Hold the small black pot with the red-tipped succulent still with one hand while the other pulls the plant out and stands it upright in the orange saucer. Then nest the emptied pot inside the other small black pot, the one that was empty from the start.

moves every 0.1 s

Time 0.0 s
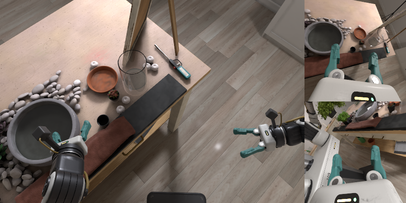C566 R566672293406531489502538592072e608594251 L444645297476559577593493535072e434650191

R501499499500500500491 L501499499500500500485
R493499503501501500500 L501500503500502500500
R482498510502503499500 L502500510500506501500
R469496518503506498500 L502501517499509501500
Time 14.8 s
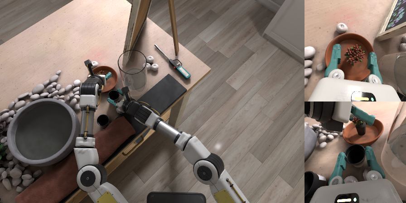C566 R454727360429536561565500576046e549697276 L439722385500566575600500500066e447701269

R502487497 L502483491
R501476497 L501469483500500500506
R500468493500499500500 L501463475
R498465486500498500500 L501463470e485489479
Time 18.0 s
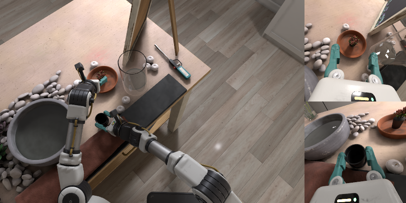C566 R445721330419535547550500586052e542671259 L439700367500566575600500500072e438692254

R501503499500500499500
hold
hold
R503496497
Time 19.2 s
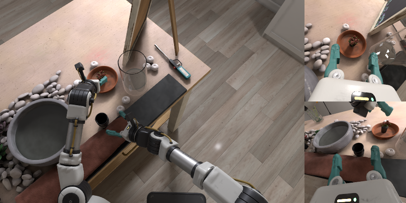C566 R462700319419535547550500586072e558650247 L440699367500566575600500500072e438692254

hold
hold
hold
hold
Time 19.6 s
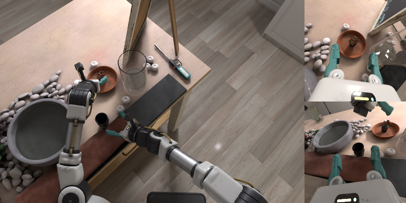C566 R462700319419536547550500587072e558650247 L439700367500566575600500500072e438692254

hold
R501499499
R501499500
R502499500
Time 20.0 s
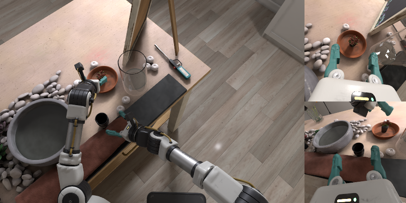C566 R462700320419536547550500587072e558650247 L439700367500566575600500500072e438692254

hold
hold
hold
hold
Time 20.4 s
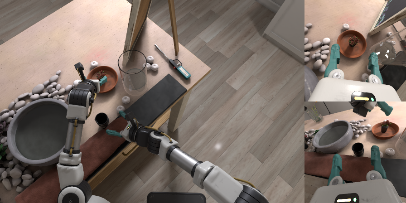C566 R462700320419536547550500587072e558650247 L439700367500566575600500500072e438692254

hold
hold
hold
hold
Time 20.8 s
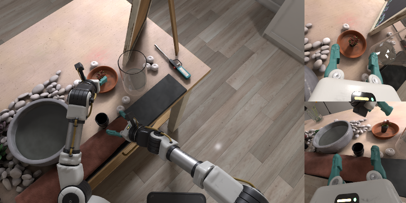C566 R462700320419536547550500587072e558650247 L439700367500566575600500500072e438692254

hold
hold
hold
hold
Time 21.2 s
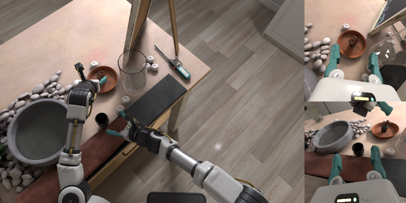C566 R462700320419536547550500587072e558650247 L439700367500566575600500500072e438692254

hold
hold
hold
hold
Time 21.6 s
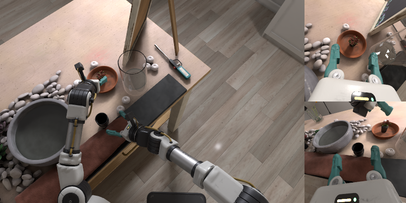C566 R462700320419536547550500587072e558650247 L439700367500566575600500500072e438692254

done
